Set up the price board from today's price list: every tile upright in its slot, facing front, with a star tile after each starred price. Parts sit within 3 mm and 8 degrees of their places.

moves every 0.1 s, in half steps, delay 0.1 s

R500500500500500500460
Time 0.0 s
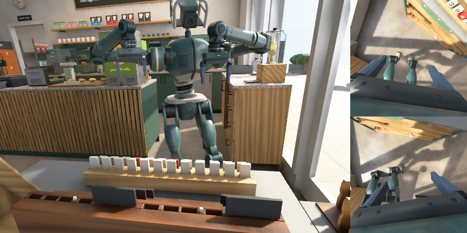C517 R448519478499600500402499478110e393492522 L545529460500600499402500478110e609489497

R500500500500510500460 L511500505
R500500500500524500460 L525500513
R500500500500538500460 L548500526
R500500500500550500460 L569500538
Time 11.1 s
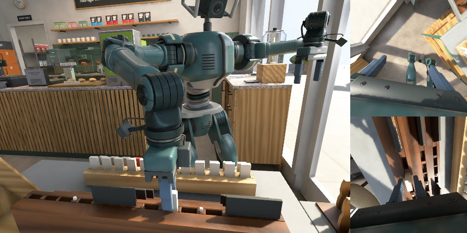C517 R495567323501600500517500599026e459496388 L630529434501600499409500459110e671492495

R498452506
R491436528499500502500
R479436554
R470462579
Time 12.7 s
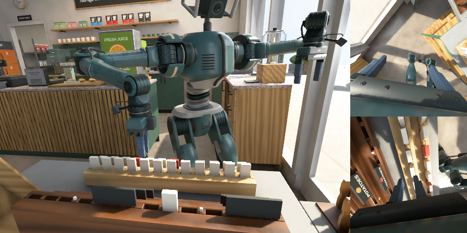C517 R471573382500600499516501599026e417501432 L630529434501600499409500459110e671492495

hold
hold
hold
R501512498
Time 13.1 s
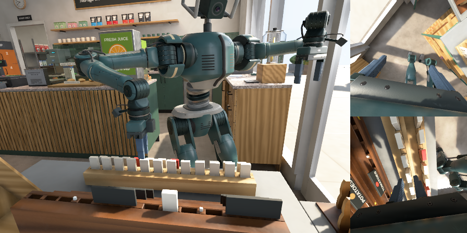C517 R471576385500600500516500599026e416502435 L630529434501600499409500459110e671492495

R501524498
R500532500501502498500
R500536500
R500530500
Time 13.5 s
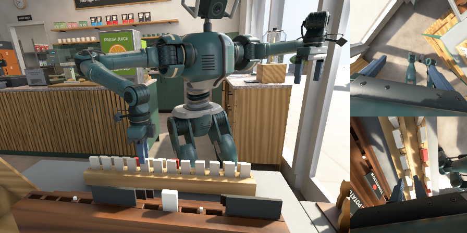C517 R471581385500600500517500599026e417502433 L630529434501600499409500459110e671492495

R500522500500500500474
R500514500
R500506500
hold
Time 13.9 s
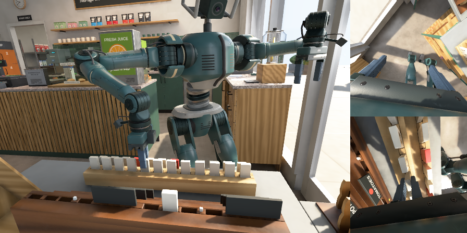C517 R471585385500600500517500599012e418501431 L630529434501600499409500459110e671492495

hold
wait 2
R500478500
R501450498
R505424489
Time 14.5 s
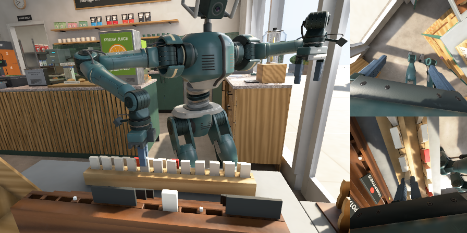C517 R471582385500600500517500599011e418501431 L630529434501600499409500459110e671492495

R512408476
R521408459
R530418443
R537434426
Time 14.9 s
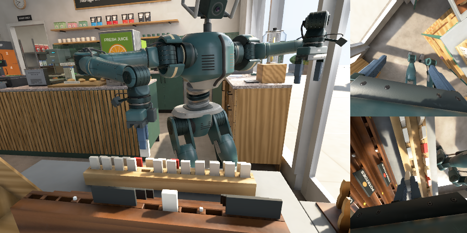C517 R475561377500600500517500599011e419500428 L630529434501600499409500459110e671492495

R542448415e547470418
R546464410e554462416 Le500494503
R549472405
R548480404
